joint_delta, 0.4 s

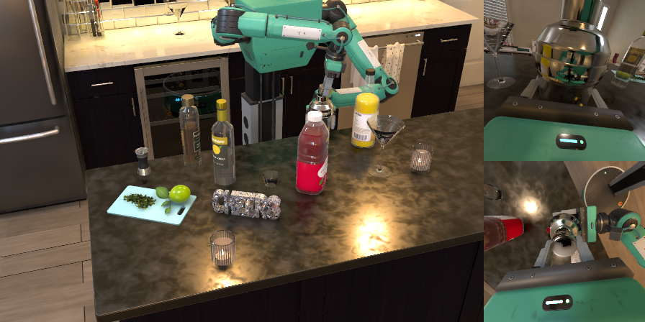R joints 113 18 -105 87 113 -94 1, 590 -61 242, -8 -16 -98, -90 44 0, 46. L joints 43 21 -74 111 -34 -50 -104, 603 -84 109, 87 -50 0, -50 -87 -1, 79. Torso joints 841. Base. Camera 2135 -982 1042, -79 31 -52, 37 93 -2

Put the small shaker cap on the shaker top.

R497545506551485544509490 L500500500500500500500490 B500500500
